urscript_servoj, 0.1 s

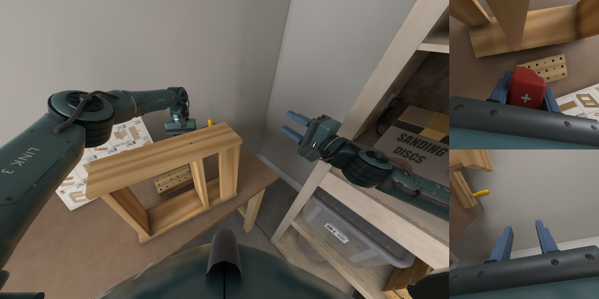R joints 30 71 -41 132 -11 -24 -9, 497 -189 397, 87 49 0, 0 0 100, 40. L joints 94 9 -124 37 -53 89 27, 580 165 217, -27 -2 -96, -11 99 1, 42. Torso joints 480. Base. Head 0 42. Camera 113 0 634, 74 0 -67, 0 -100 0
servoj([0.5203, 1.2412, -0.7228, 2.3058, -0.1929, -0.4110, -0.1503]) # right
rq_move(163) # right
servoj([1.6478, 0.1614, -2.1647, 0.6390, -0.9212, 1.5447, 0.4790]) # left
rq_move(158) # left
set_torso([0.480])
set_base([0.000, 0.000, 0.0000])
set_head([-0.0009, 0.7346])

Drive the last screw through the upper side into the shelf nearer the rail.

servoj([0.5245, 1.2384, -0.7265, 2.3026, -0.1896, -0.4105, -0.1541]) # right
servoj([1.6311, 0.1528, -2.1651, 0.6172, -0.9233, 1.5423, 0.4680]) # left
rq_move(181) # left
set_base([0.000, 0.000, -0.0001])
